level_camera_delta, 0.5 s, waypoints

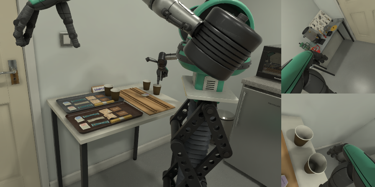R 173 457 1498, 0 100 0, 26 0 97, 92, tips 15 -6 125, 24 100 126, 7 101 126, -10 40 66, -22 39 59. L -212 75 512, -1 100 0, 99 1 15, 96, tips 15 12 123, 21 -106 124, 4 -106 125, -13 -107 122, -28 -104 102. Base. Camera 576, 2 35 93, 100 -7 0

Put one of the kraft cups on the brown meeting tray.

R505501508500502500499t500501500i500499500m500500500r500500499l501500499 L500500499 B500500500
